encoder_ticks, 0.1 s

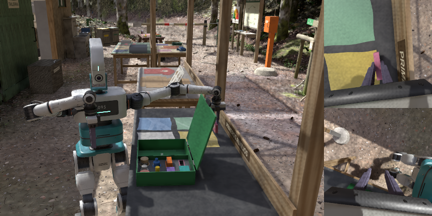R joints 106 28 -80 103 -71 104 -12, 397 -89 197, 0 -1 -100, -100 0 0, 51. L joints 68 109 -72 54 -89 91 -67, 116 810 85, -9 6 -99, 24 97 4, 19. Torso joints 272. Base. Camera 1885 -218 903, -89 31 -33, 33 94 1
3259,2365,1137,3218,1236,3229,1916,51,2817,3284,1226,2663,1038,3089,1282,19,272,0,0,2048

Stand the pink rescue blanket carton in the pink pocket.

3258,2366,1136,3219,1234,3227,1916,51,2827,3360,1235,2841,1056,3113,1388,17,273,0,0,2048
